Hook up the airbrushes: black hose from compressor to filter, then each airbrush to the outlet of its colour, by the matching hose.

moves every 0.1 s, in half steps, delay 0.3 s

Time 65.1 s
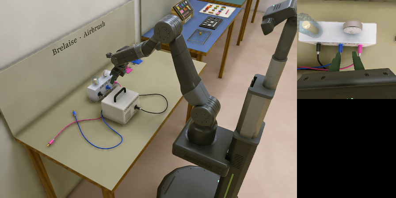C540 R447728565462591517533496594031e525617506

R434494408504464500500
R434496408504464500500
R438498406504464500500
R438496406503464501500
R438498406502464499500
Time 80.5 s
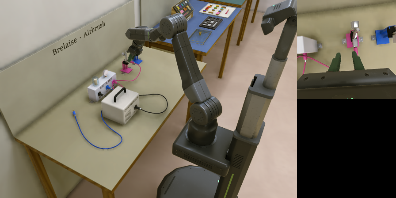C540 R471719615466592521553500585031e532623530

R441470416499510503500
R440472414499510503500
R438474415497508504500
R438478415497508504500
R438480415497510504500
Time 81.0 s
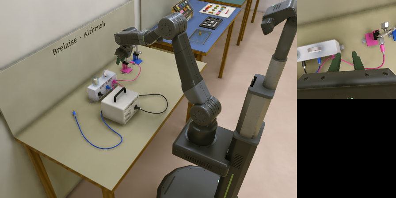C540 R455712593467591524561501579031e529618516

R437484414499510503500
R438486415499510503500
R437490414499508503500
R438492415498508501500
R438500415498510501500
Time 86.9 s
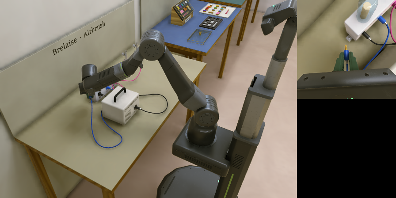C540 R426727532483591537594504534012e510623489

R574498578
R569496581499498498500
R567494584
R561492587502496499500
R558490589504494498500
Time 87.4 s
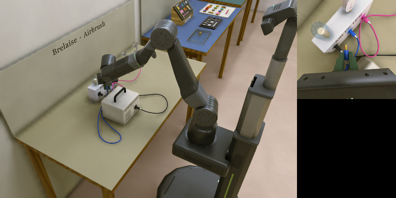C540 R446726552483592534595505532012e521617497

R556488590504490498500
R556488590504490498500
R558488589504490498500
R557488587504488498500
R559490587504486498500
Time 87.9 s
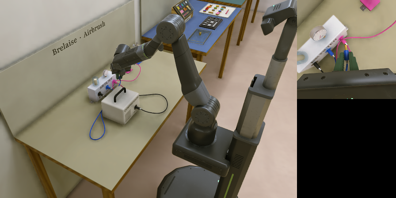C540 R462724576482592535592503539012e528615507

R559492587504486498500
R559494587504486498500
R557496587504484498500
R557498587502484499500
R555502588502482499500
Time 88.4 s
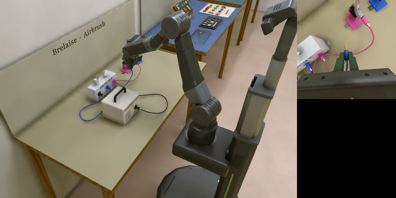C540 R477722600479591535587501550012e534616518

R552504590504478500500
R547506591504472500500
R543506588503466501500
R540508585501464502500
R537510585502464504500
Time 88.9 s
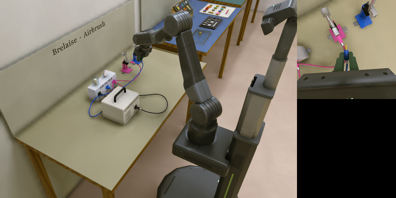C540 R491723625473591532575500566012e538622532

R533514582504468503500
R526516572504476503500
R518518558502484504500
R507520542501492502500
R496518525501496502500
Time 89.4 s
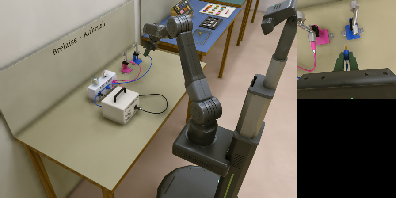C540 R500727647463590523553500585012e542634551

R494510510
hold
hold
hold
hold
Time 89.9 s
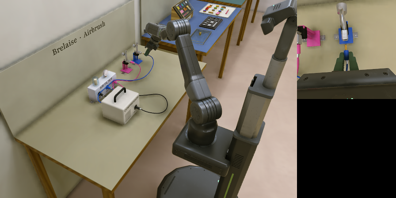C540 R500731654460589522549500587012e542640557

hold
R500498496
R499498494
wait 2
R499496498
hold
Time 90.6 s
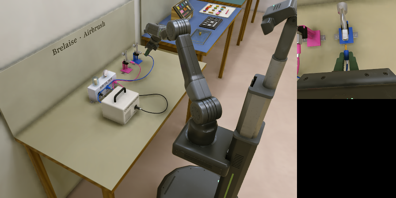C540 R500731654460589522550500587012e542640557

hold
R496498502
R493498504501500497500
R491498505
R490496503
R492496502
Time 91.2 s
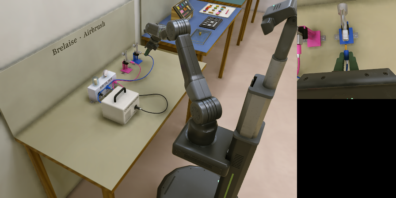C540 R499730654460589522550500587012e541640558

R492498502
R490498503
R490498503
R490496503501500502500
R489496504
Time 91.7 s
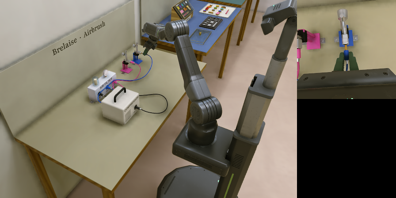C540 R497730656462590522550500587012e539642559

R487496505
R488496507504500503500
R486496508
R484496509
R482496510503500505500
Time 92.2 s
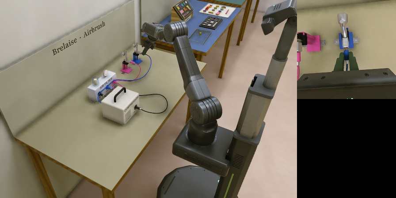C540 R495730657462590522550500587012e538644559

R481496511
R481496511
R477496512
hold
hold
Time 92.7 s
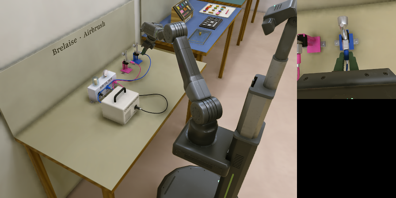C540 R494731657461590521549501587012e538645560

R484496509
R491496505
R496496502
R501496497503500501500
R501496497
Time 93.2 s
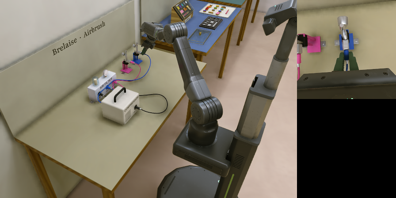C540 R494731657461590521549501587012e538645560

hold
hold
R501496497500500500516
hold
hold
hold
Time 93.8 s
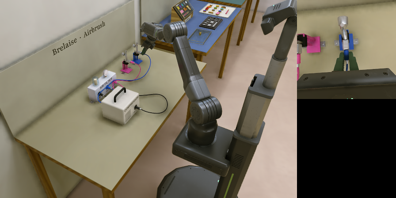C540 R494731657461590522549500587012e538644560

hold
hold
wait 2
R501482497500500500512
R503466496
R508446493
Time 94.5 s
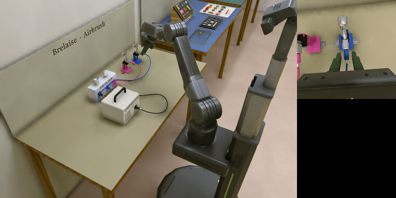C540 R494730657461590522549500587028e538644560

R513434491
R522420486
R530416479
R533422477
R532434480
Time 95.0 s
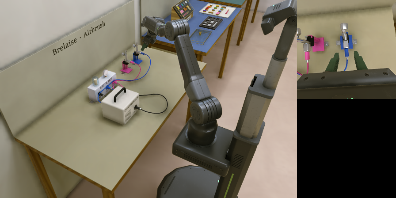C540 R497716656461590522549500587040e541638555

R529452482
R522466486
R512482489
R504492495
hold
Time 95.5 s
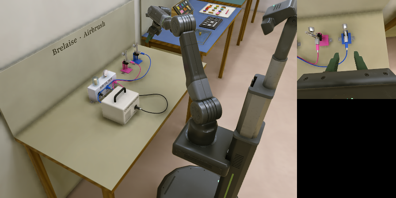C540 R504701651461590522549500587040e546630549

hold
hold
hold
hold
hold
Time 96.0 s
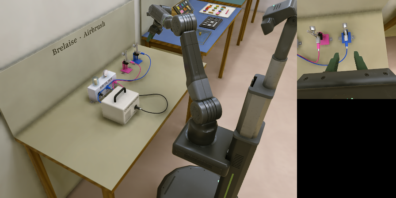C540 R505700651461590522549500587040e547629548

hold
hold
hold
hold
hold
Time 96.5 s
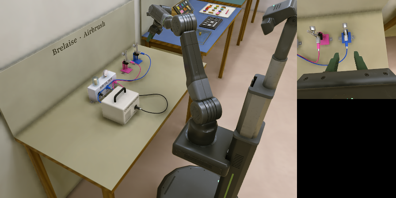C540 R505700651461590522549500587040e547629548

done
